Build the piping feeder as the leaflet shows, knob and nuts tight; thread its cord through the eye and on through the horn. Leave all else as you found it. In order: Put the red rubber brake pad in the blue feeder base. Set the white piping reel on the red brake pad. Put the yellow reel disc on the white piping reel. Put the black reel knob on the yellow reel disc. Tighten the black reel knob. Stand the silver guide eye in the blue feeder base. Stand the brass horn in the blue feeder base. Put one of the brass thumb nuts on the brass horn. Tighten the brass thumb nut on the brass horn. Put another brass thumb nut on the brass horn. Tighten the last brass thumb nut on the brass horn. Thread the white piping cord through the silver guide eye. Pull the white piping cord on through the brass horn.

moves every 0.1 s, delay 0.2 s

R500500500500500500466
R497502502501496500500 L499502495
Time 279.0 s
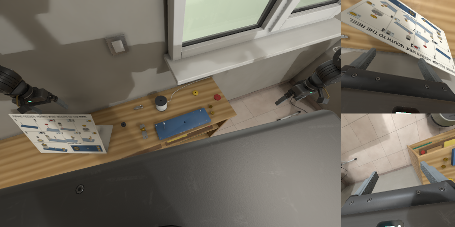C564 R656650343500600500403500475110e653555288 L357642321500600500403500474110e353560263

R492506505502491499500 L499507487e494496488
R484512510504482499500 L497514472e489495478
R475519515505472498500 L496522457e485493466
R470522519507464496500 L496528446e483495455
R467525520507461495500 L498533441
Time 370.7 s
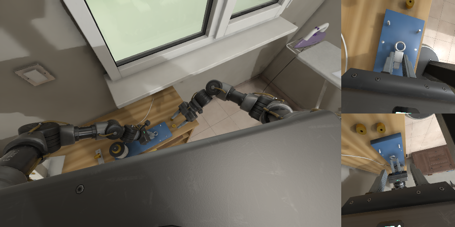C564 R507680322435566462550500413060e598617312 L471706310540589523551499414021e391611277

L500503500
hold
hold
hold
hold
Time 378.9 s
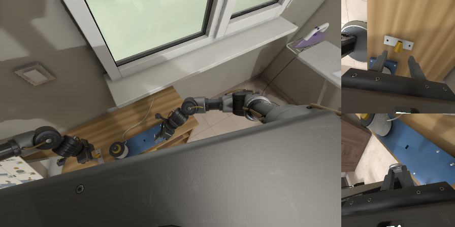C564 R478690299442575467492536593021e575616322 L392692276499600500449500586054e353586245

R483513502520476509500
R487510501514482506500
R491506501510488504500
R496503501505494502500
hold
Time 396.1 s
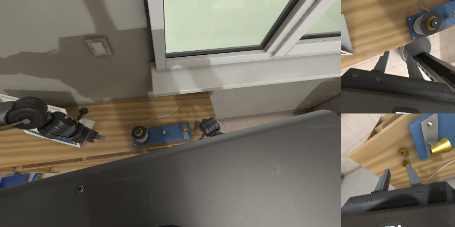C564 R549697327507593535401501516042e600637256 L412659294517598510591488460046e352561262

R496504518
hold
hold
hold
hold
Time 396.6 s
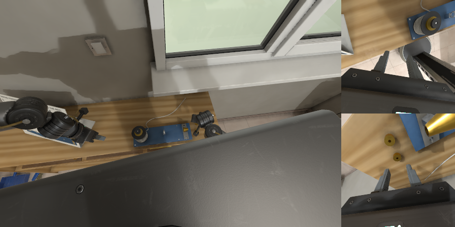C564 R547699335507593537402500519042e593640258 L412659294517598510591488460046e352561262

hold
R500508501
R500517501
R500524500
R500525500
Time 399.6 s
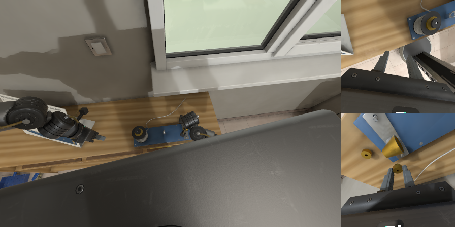C564 R527700334508592537402500520023e585640274 L412659294518598510591488460046e352561261

hold
hold
hold
R499501495
R499503491
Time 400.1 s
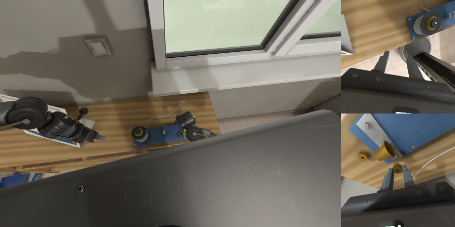C564 R524699333508592537402500521023e583639278 L412659294518598510591488460046e352561262

R500506491
R500508494
R500508497
R499507499
R500505500
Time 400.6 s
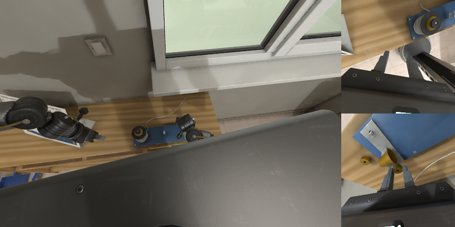C564 R524702330508592537402500521023e583640276 L412659294517598510591488460046e352561262

R500504500
hold
hold
hold
R500503500
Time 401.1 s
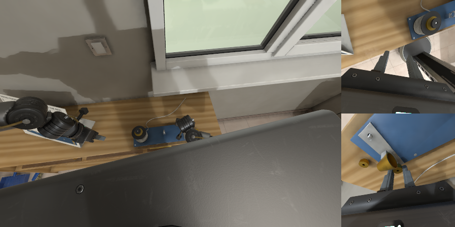C564 R524703330508592537402500521023e582640274 L412659294518598510591488460046e352561262

R500505500499500500514
R500504500499500500506
R501501500500500500500
R501500500
hold
hold
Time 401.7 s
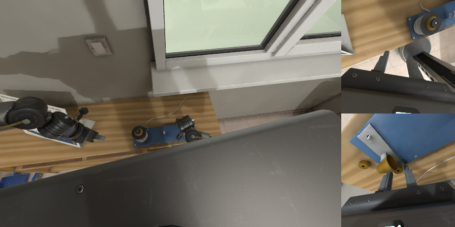C564 R524705330508593537402500520029e582641273 L412659294518598510591488460046e352561262

R499498500494500501500
R499496499486500503500
R499493498477499504500
R500491496472498505500
R500491496472489504500
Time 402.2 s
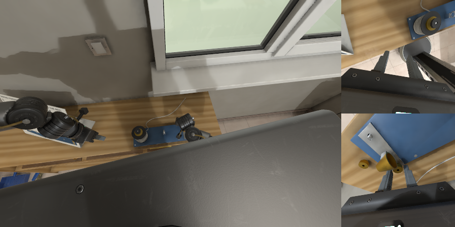C564 R523704330506596527402501520029e575643266 L412659294517598510591488460046e352561262

R500494497480469502500
R500497499489449502500
R501499500496437503500
R501499500498434503500
R500499499500433503500
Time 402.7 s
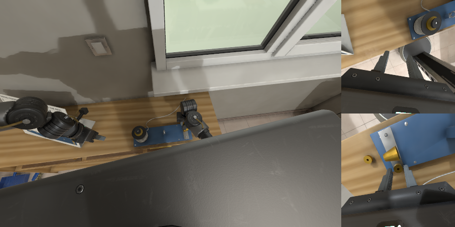C564 R524701329500600495403499476029e559644263 L412660294518598510591488460046e353561261

R500500500500434503500
R500500500500434504500
R500500501499434504500
R500500500499434504500
R500500500500434503500
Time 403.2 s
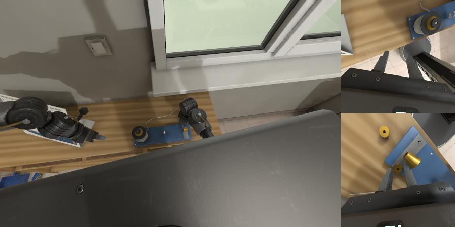C564 R524701329501600495475495403029e556644262 L412659294518598510591488460046e352561262

R500500500500434504500
R500500500500434504500
R500500500499434504500e493499504
R500500500499433503500
R500500500499433503500
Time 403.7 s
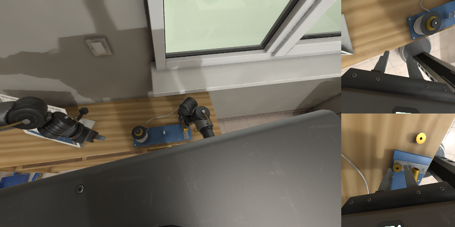C564 R524701329500600495573496431029e553643264 L412659294518598510591488460046e352561262

R500500500500433504500
R500499500500434504500
R500500500499437504500
R500501500499441503500
R500504500499451503500
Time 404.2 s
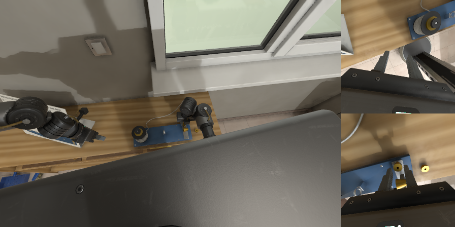C564 R524701329501600495595501531029e549642267 L412659294518598510591488460046e352561262

R501509500500468501500e511501507
R501512500500485501500e518502506
R501509500500495500500e515502503
R500504500500499501471
hold
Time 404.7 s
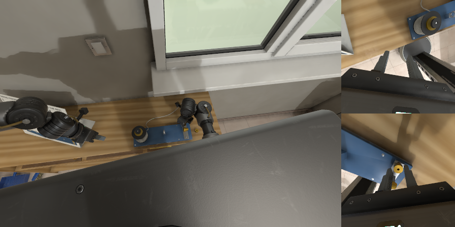C564 R524704329501600495562503578029e552642271 L412659294518598510591488460046e352561262

R500500500500501500500
hold
hold
hold
R500500500500522499500
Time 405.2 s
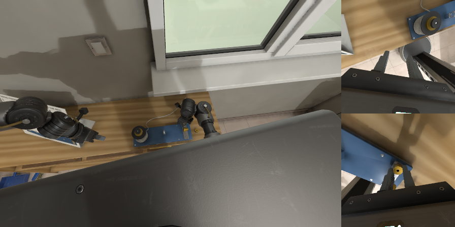C564 R524704329501600494562504578023e553642271 L412659294518598510591488460046e352561262

R500500500500544498500
R500500500501560497500
R500500500501562496500
R500500500500562496500
R500500500500562496500
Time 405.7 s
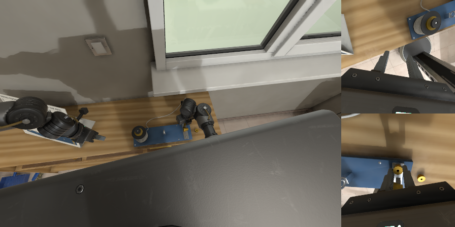C564 R524705329501600495597501526023e554643268 L412659294518598510591488460046e352561262

R501500500500561496500
R501500500501561496500
R501500500500561496500
R501500500500562496500
R502500500500562496500
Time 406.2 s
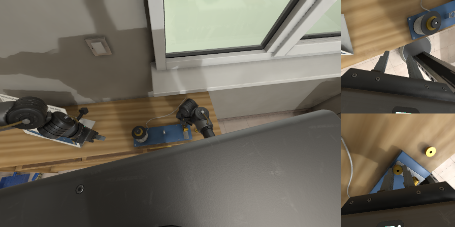C564 R523705329500600495580497440023e556643264 L412659294518598510591488460046e352561262

R502500500500562496500
R502500499499561496500
R502500499499561496500
R502501499499562496500
R502501499500562496500
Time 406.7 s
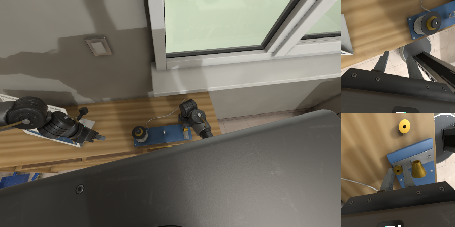C564 R523705329500600495484495401023e558644262 L412659294518598510591488460046e353561262

R502501499500562496500
R502501498500562496500
R502501498499561496500
R501501498499561496500
R501501498499561496500
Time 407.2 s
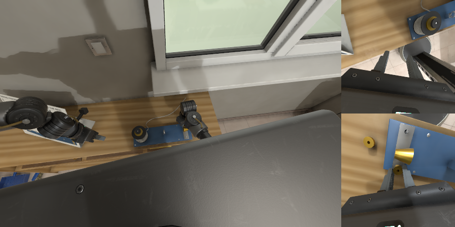C564 R524705329500600496408498461023e559644264 L412659294518598510591488460046e352561261

R501501498500562496500
R501501498500562496500e496498512
R501501498500562496500
R501501498500561496500
R500501498499561496500
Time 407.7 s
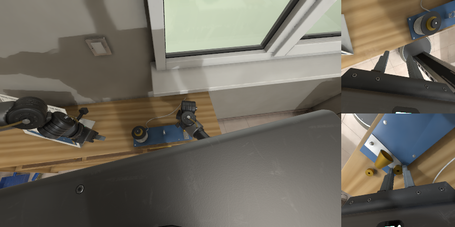C564 R524705329500600495417503556023e557643268 L412659294518598510591488460046e352561262

R500501498499561496500
R500501498499562497500e495498508
R500501498500562497500e498499503
R500501499500562497500e500500500
R500501499500561496500e500500501
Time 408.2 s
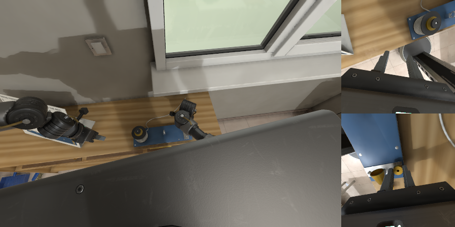C564 R524705329501600495502505600023e554642272 L412659294518598510591488460046e352561262

R500501499499558497500e500500500
R500501499499540498500
R500501499500519499500
hold
hold
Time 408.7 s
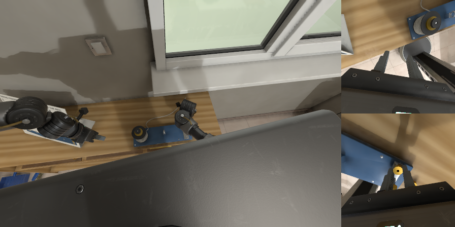C564 R524705329501600495570504572023e554642272 L412659294518598510591488460046e352561262

hold
R500501499499499500515
R500501499499499500506
hold
hold
hold
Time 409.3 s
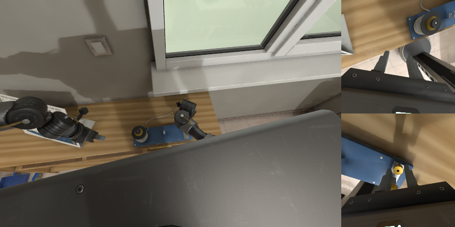C564 R524705329501600494570504571033e554642272 L412659294518598510591488460046e352561262

hold
R500495501500497500500
R500488501500492500500
R501486501500479501500
R501491500500462502500
R500497500500448503500
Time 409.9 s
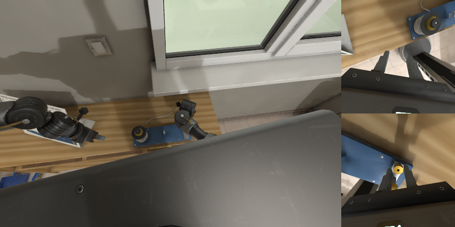C564 R524702329501600494565503576029e559642275 L412659294518598510591488460046e352561262

R499499499499439504500
R500500499499435504500
R500500500500434504500
R501501500500435504500
R500500500500435504500
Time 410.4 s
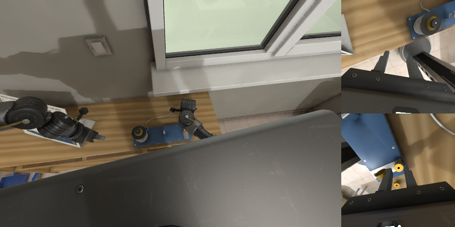C564 R524701329501600494482506598029e561643270 L412659294518598510591488460046e352561262

R500500500499435504500
R500500500499434504500
R500500500499434504500
R500500500500434504500
R500500500500434504500
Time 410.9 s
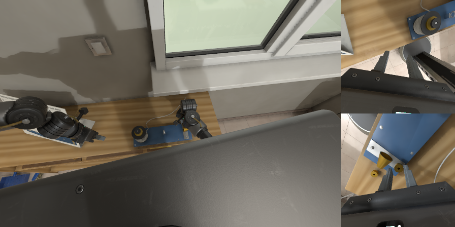C564 R524701329501600494406503533029e560644265 L412659294518598510591488460046e352561262

R500500500500434504500
R500500500500435503500
R500500500500434503500
R500500500499435503500
R500500499499434504500
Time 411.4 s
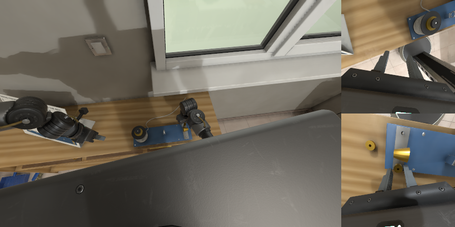C564 R523701329501600495426497433029e558644262 L412659294518598510591488460046e352561262

R500500500499434504500
R501500500499434504500
R500500500500434503500
R500499500500435504500
R500499500500434504500
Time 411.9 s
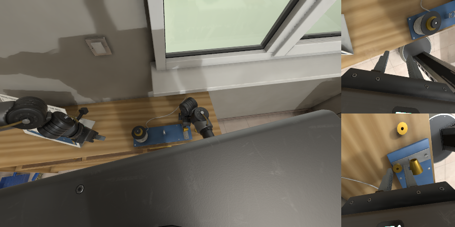C564 R524701329501600494522494403029e554643263 L412659294518598510591488460046e352561262

R500500500499434504500
R500500500499434503500
R501500500499435503500
R500500500500435503500
R500500500499436504500e494497508
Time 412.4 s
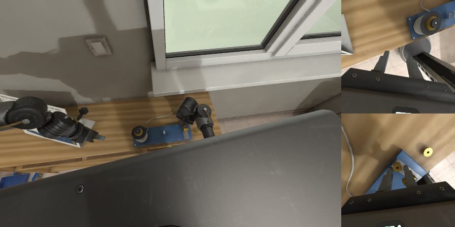C564 R524701329501600494596498472029e549642267 L412659294518598510591488460046e352561262

R500500500499439504500
R500500500499444503500e498499504
R500505500500455502500
R500511500500472501500
R501512500500488501500
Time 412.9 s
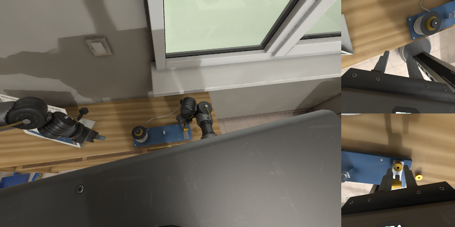C564 R523701329501600494582503557029e547642269 L412660294518598510591488460046e352561262

R501508500
R500503500500500501471
hold
R499500500500500500500
hold
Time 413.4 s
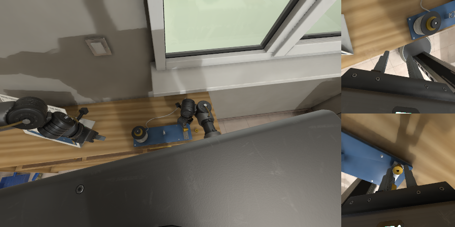C564 R523705329501600495565504576024e553642272 L412659294517598510591488460046e352561262

hold
hold
R500500500500522499500
R500500500500544498500
R500500500500560497500
R500500500500562497500
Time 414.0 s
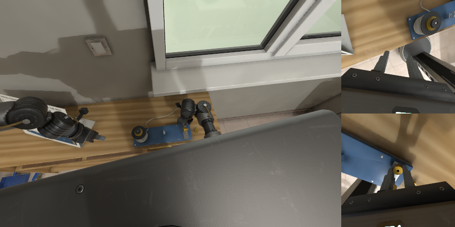C564 R524705329501600495575503566023e553642271 L412659294517598510591488460046e352561262

R500500500501562496500
R500500500501562496500
R501499500501561496500
R501499500500562496500
R501499500500562496500
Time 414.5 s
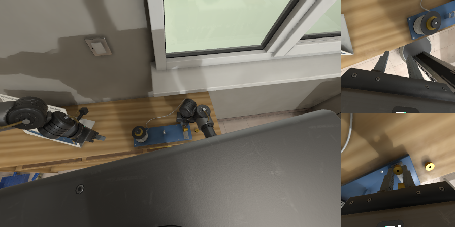C564 R523705329500600495596498473023e555643265 L412659294518598510591488460046e352561262

R501500500500562496500
R501500500500562496500
R502500500500562496500
R502500499499562496500
R502500499499561496500
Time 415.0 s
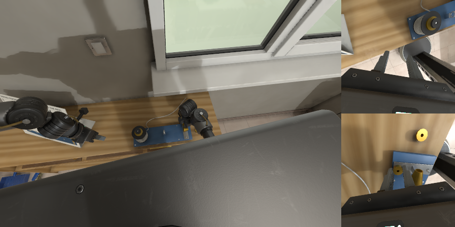C564 R523705329500600495539496408023e557644263 L412659294518598510591488460046e352561262

R502500499499561496500
R502500499499561496500
R502500499500562496500
R501500498500562496500
R501500498500562496500
